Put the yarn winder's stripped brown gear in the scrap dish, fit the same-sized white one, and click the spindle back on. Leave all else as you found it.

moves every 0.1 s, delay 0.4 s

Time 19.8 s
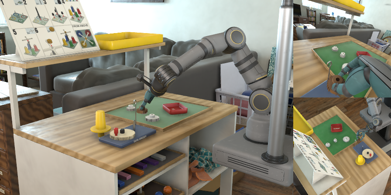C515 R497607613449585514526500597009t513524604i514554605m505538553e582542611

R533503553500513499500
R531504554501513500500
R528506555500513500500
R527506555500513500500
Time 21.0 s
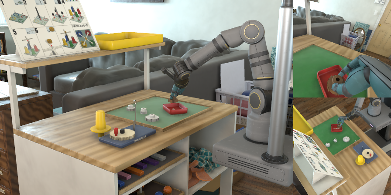C515 R532613667459585533563501577009t513524604i514554605m505538553e601534611

hold
hold
hold
hold
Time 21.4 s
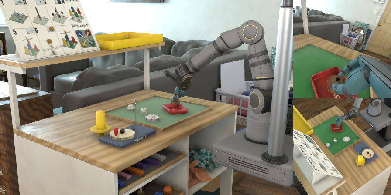C515 R535616671459585534564500577009t513524604i514554605m505538553e601535613

R499503502
R499507503
R499513505
R498518505
R498519505
R499516504
R500511503
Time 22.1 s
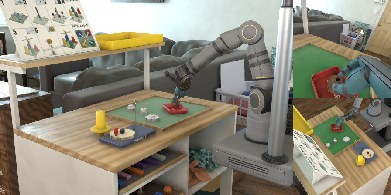C515 R535618672459585533564500577009t513524604i514554605m505538553e601535614

Rt502510497i500491497
R500503500t501503499i500497499
Rt500499500i500501500
Rt499499500i501501500
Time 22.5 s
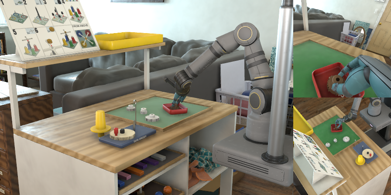C515 R534624673459585533564500577009t513524604i514554605m505538553e598538619

R500500501t500498500i501502500
Rt500498500i501502500
Rt500496500i500504500
Rt500496500i500503500
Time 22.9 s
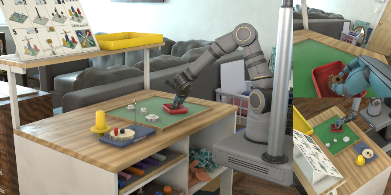C515 R534626674459585534564500577011t514523604i513555605m505538552e597538620

hold
Rm500499502
Ri499501500m500500505
Rm500500505
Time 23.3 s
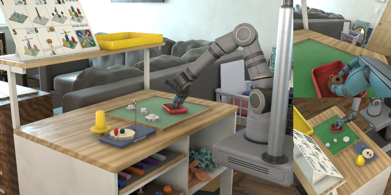C515 R534626674459585534564500577014t513521604i514557605m505538552e597538621

Ri499501500m500500505
Rm500500505
Ri500501500
Rm500500503
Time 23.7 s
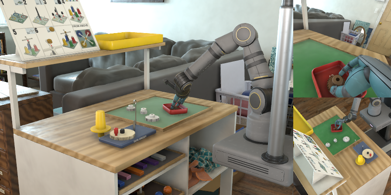C515 R534626674459585534564500577018t513518604i513560605m505537555e597538621

R500499500t500497500i500504500
R500497500t500495500i500505500
R501492500
R502485499
R501478498500499500500
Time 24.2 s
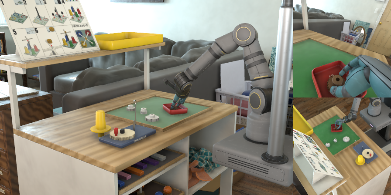C515 R534626674459585534564500577019t513518604i513561605m505537561e597538621

R495474498500497500500
R486475500500493500500
R472481503501488500500
R461489507501484501500e494507516
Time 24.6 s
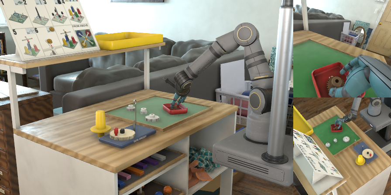C515 R534623673459585533564500577025t513513604i513565605m505537562e598537619

R452495509500482501500
R449498511500480502500
R447499511500479502500
R447499510501479502500
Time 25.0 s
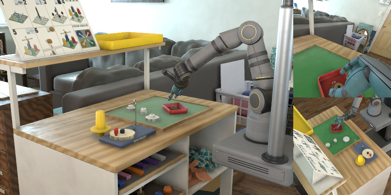C515 R530615673457585530557500582026t513513604i513566605m505537562e600536615

R450499510501481501500
R456500509501483501500
R467500507500487501500
R478500505500491501500
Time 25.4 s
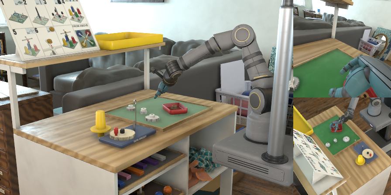C515 R511613676449584519536501593026t513513604i513566605m505537562e596541624

R488499503
R495500502501498501500
hold
hold
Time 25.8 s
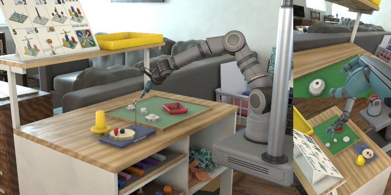C515 R494613679446584508515500599026t513513604i513566605m505537562e590548632

hold
hold
hold
R500499499
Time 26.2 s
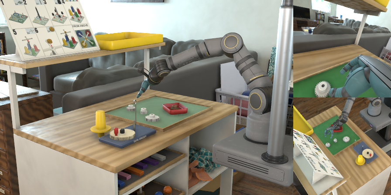C515 R491613680445583506511500599026t513513604i513566605m505537562e588549633

hold
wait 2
R498503501t500502500i500498500
R495507501t500505500i500496500
R490515501t500501500i500499500
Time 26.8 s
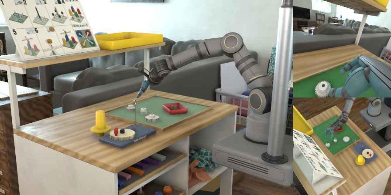C515 R491613680445583506511500599026t513513604i513566605m505537562e588549633

R486520502t500504500i500496500
R484523502t500499500i500501500
R485522503t500501500i500498500
R488518502t500503500i500497500
R491514501t500501500i500499500
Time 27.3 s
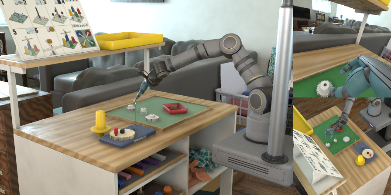C515 R489616680445583506511500599022t513516604i513563605m505537562e586551634

R494509501t500504500i500497500
R497506501t500499500i500501500
R499503501
hold
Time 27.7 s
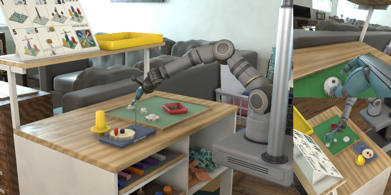C515 R484624681445583506511500599020t513517604i513562605m505537562e580557636

hold
Rt500503500i500498500
Rt500505500i500496500
hold
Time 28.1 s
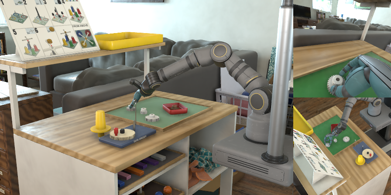C515 R482627681445583506511500599019t513518604i513561605m505537562e579560637

Rt500504500i500496500
Rt500504500i500496500
Ri500496500
Rt500504500i500496500
Rt499502499i500498499
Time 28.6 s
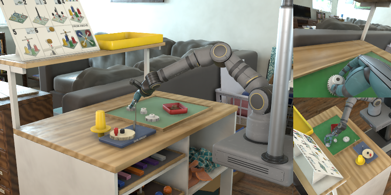C515 R482627681445583506511500599013t513522604i513558605m505537562e579560637

Rt500507498i501494498m500500499
Rt501512496i502489496m500500497
Ri502488497
Rt501512497m500500497
Ri501488497m500500497
hold
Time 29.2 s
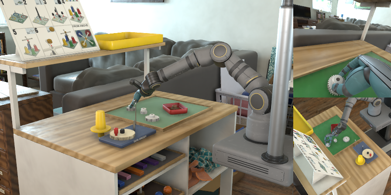C515 R482627681445583506511500599010t513524604i513555605m505537562e579560637

Rm500500497
hold
R501499500
R501495500m500500498
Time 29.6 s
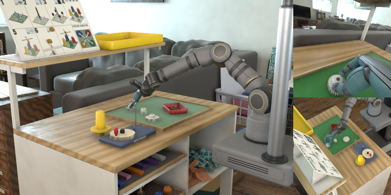C515 R482627681445583506511500599008t513525604i514555605m505537558e579560637

R501489500
R501481498
R503474495m500501498
R506471485
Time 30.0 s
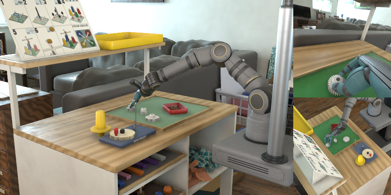C515 R482627681445583506511500599009t513525604i513554605m505537555e579560637

R511472473499501500500
R516476460
R520480451500502500500
R522484445
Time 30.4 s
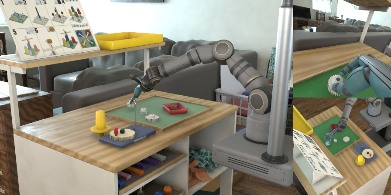C515 R483619679445583506511500599009t513525604i513555605m506538553e580557636

R522486442500502500500e517477474
R521489441
R519493440499502499500
R516496439
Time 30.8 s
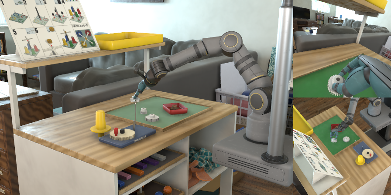C515 R488611664445583507512500599009t513525604i513555605m506538552e586548629

R514499438500502499500
R512500438
R509501440500502500500
R501501445499501500500
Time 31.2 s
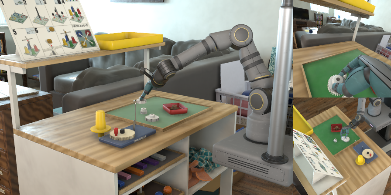C515 R495607642445583508515500599009t513525604i513555605m506538552e591540619

R491501451
R482502459
R477504467
R478506476
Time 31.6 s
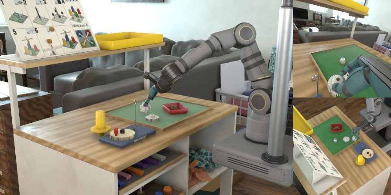C515 R499607620445583510517499599009t513525604i513554605m506538552e591537611

R482507483
R488506490
R494504495
R497502498
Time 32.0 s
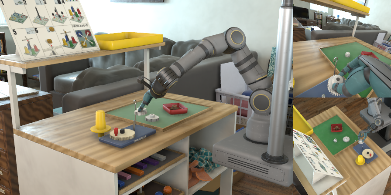C515 R492608605445583509517500599009t513525604i513554605m506538552e581542610

hold
R500500501
hold
hold
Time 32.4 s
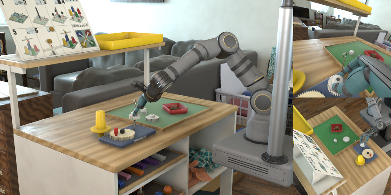C515 R488611601445583509517500599009t513525604i513554605m506538552e574546609

hold
hold
hold
R501499502
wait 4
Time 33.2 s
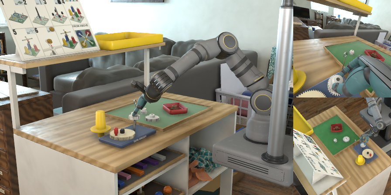C515 R488611601445583509517500599009t513525604i513554605m506538552e574547609

R500501501
R500502501
R499504500
R499504500t502512496
R500505501
R501505501
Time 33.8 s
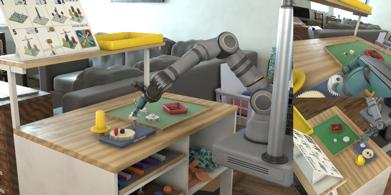C515 R488611601445583509517500599009t513525604i513554605m506538552e574547609

R501506501
R500506501
R500506501
R501506501
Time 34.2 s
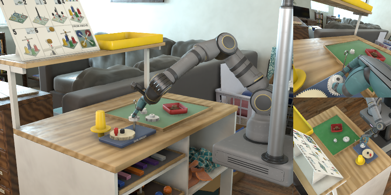C515 R488613601445583509517500599009t514525604i513555605m506538552e573547609

R501506501
R501506501
R500506501
R500506501
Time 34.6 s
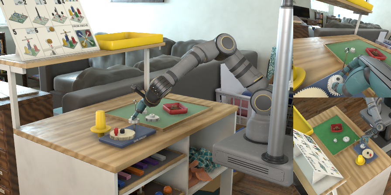C515 R488615601445583509517500599009t514525604i513555605m506538552e572548609

R500506501
R501506501
R501506501
R501506501
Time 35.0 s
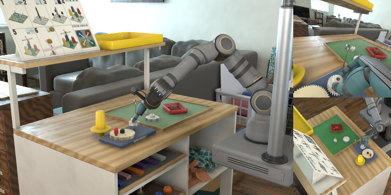C515 R488618601445583509517500599009t514525604i513555605m506538552e572549610

R500506501
R500506501
R500506501
R501506501
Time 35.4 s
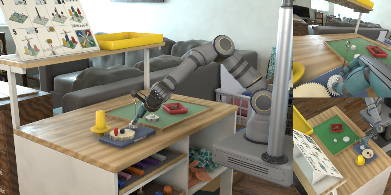C515 R488620601445583509517500599009t514525604i513554605m506538552e571550610

R501505501t500511497
R501505501
hold
hold
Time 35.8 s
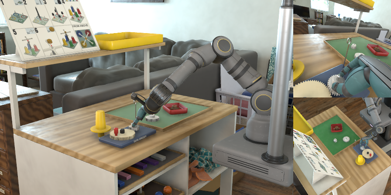C515 R488623601445583509517500599009t514525604i513554605m506538552e570551610

R500500501
hold
hold
Rt500506499i501494499
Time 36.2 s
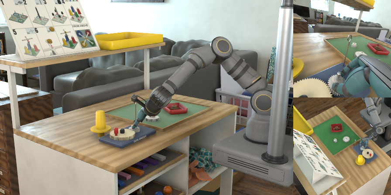C515 R488624601445583509517500599009t514525604i513554605m506538552e569551610

Rt501500500i500499500
Rt500499500i500501500
Rt500499500i500502500
Rt500498500i500502500
Rt500497500i500503500
Rt500497500i500504500
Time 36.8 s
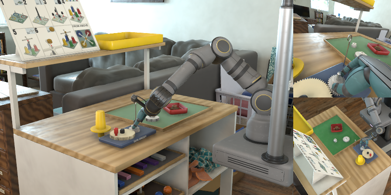C515 R488624601445583509517500599010t513524604i513555605m506538552e569551610

hold
Ri500503500
Rm500500502
Rt500499500m500499505
hold
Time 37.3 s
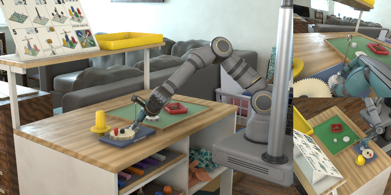C515 R488624601445583509517500599015t514521604i513558605m506538552e569551610

Rm500500505
Rt499499500m500500505
hold
Rm500499503
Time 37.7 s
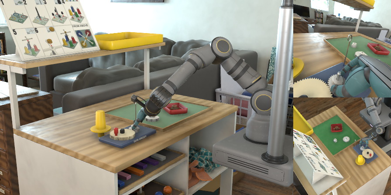C515 R488624601445583509517500599017t513519604i513561605m506537555e569551610

R501498501t500494500i500505500
R501495501m500500501
R503489501
R505480500
R503471500500498500500t500495500i500504500
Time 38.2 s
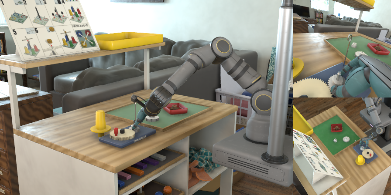C515 R488624601445583509517500599018t513519604i513561605m506537561e569551610

R495464500500495500500t500495500i500505500
R482461500500491500500
R468461500500488500500
R459466501500487501500
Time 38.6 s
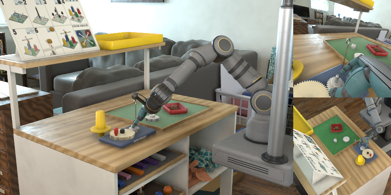C515 R488621601445583509517500599026t513513604i513566605m506537562e571550610

R456473501500488501500
R462481500500492501500
R472489500
R483495500500498501500
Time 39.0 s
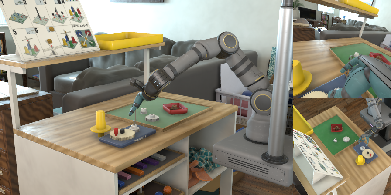C515 R483607600445583504507500600032t513509604i513570605m506537562e574547609

hold
hold
hold
hold
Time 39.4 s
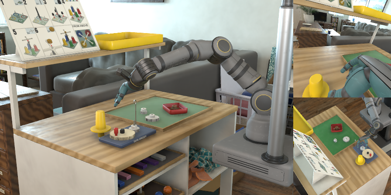C515 R469600600445583498496500600033t513509604i513570605m506537562e568552609

Rt500497501i500503501m500500504
Rt500492501i502509501m499504519
Rt500486500i504514500m498523537
Rt500484498i505515498m498543538
Rm498545525
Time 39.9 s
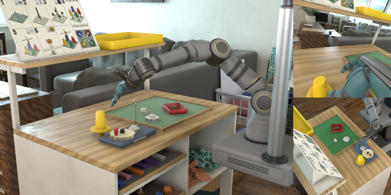C515 R467599600444583497495500600033t513508604i513571605m506537562e567553609

Rm500534508
Rm500518500
hold
hold
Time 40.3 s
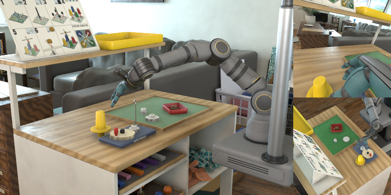C515 R467599600444583497495500600068t513494604i517586605m503563602e567553609

hold
hold
R500500501t500502501i500498501m501498501
R499502501t500511501i500490501m501493500
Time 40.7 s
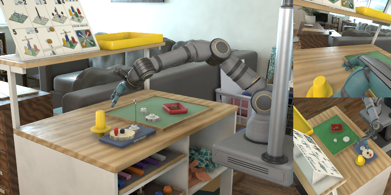C515 R467599600444583497495500600081t513490603i518589604m503589605e567553609

R497505501t500517501i500485501m500487500
R493510500t500514501m500488500
R490514500t500509500i500491500m500488500
R488518500t500506500i500496500m500496500
R487519500t500502500i500498500
R487520500t500502500i500499500m500499500
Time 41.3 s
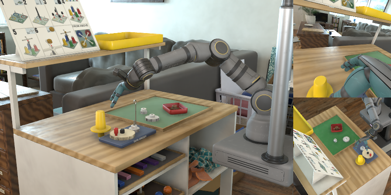C515 R466600600444583497495500600070t513499605i518580606m504583605e567553608

R487520500t501511499i500493500m500495500
R487519501t500500499i500499500m500498500
R488518500t500504500i500497500m500498500
R490516500t500510499i500492499m500495500
